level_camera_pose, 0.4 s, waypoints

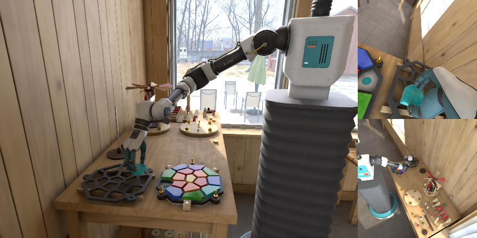R -161 417 770, 0 100 0, -45 0 -89, 40, tips 15 18 124, 23 73 125, 6 73 125, -10 43 56, -22 42 51. Base. Camera 489, 0 29 96, 100 0 0
R460604442500600500455500411040t500500500i500500500m500500500r500500500l500500500 B500500500

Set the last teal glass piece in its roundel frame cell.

R467605439500600500501500400025t501515497i499492498m499492498
